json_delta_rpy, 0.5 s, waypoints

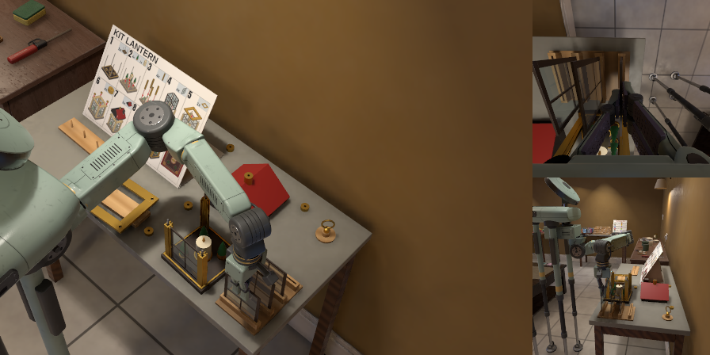R 445 -405 119, 0 0 -100, -99 14 0, 2. Base. Camera -303 -812 1504, 59 30 -75, 54 -84 8

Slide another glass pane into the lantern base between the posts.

{"arm": {"position": {"x": 49.4, "y": 43.4, "z": 180.6}, "rotation": {"roll": -0.7, "pitch": 0.0, "yaw": -0.8}, "grip": 0.00}}
